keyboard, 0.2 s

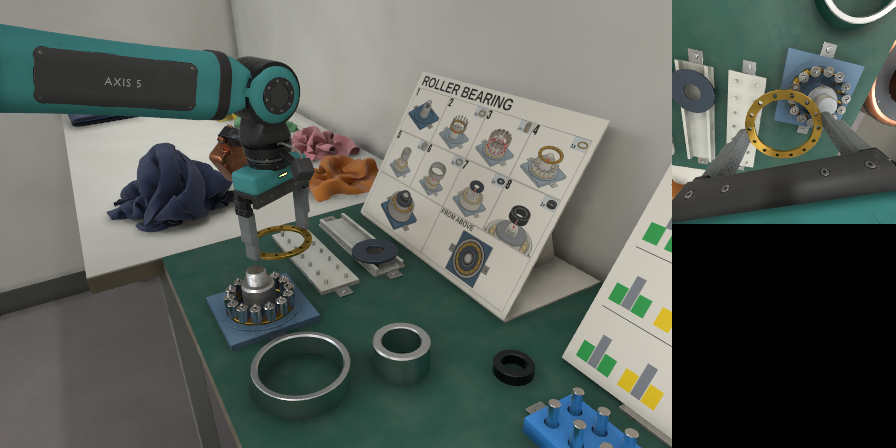R -113 388 733, 0 100 1, -62 0 -79, 99. Camera 486, -3 45 89, 100 6 0

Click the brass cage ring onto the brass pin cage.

> a15 f8 s28 x9
